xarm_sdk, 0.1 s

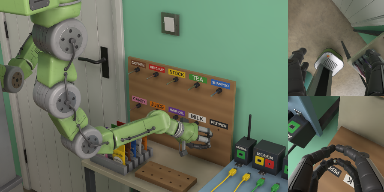R 591 -394 147, 74 -38 -56, 4 85 -53, 0, tips 18 -7 146, 18 6 146, -18 8 147, -18 -10 147. L 516 274 266, 0 0 -100, 63 -78 0, 126, tips 18 74 147, 18 -74 147, -18 -74 147, -18 74 147. Base. Camera -792 -1027 1011, 76 50 -41, 54 -84 -3
right.set_servo_cartesian([591.1, -394.5, 147.1, -136.7, 39.7, -151.6])
right.set_gripper_position(0)
right.move_thumb(18.4, -7.0, 146.0)
right.move_index(18.4, 6.1, 145.7)
right.move_middle(-18.4, 7.7, 147.1)
right.move_ring(-18.4, -10.3, 147.0)
left.set_servo_cartesian([515.6, 274.1, 266.4, 179.9, 0.1, 38.9])
left.set_gripper_position(850)
left.move_thumb(18.4, 74.0, 146.6)
left.move_index(18.4, -74.1, 146.5)
left.move_middle(-18.4, -74.1, 146.5)
left.move_ring(-18.4, 74.1, 146.5)
base.move(0.0, 0.0, 0.0)

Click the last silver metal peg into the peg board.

right.set_servo_cartesian([611.1, -400.2, 148.6, -138.2, 41.4, -154.8])
right.move_thumb(18.4, -5.0, 145.2)
right.move_index(18.4, 2.7, 144.1)
right.move_middle(-18.4, 1.0, 144.7)
right.move_ring(-18.4, -3.4, 144.6)
left.set_servo_cartesian([515.7, 274.3, 266.1, 180.0, 0.1, 38.9])
base.move(-0.2, 0.0, 0.0)
